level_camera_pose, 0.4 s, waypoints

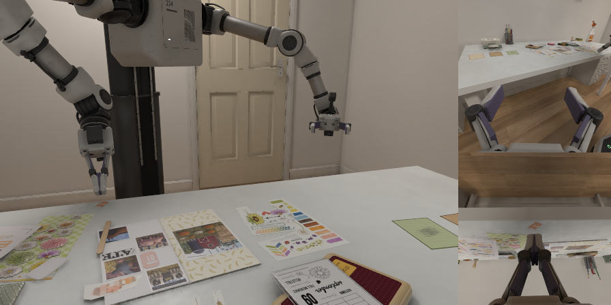R -279 255 657, 22 77 -60, 94 0 34, 0. L 332 213 1057, -26 7 -96, -97 0 26, 96. Camera 291, 0 26 97, 100 0 0
R430564414522577440594500534000 L583553514474507404403500526096

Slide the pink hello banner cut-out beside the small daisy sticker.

R431564413522577440594500534001
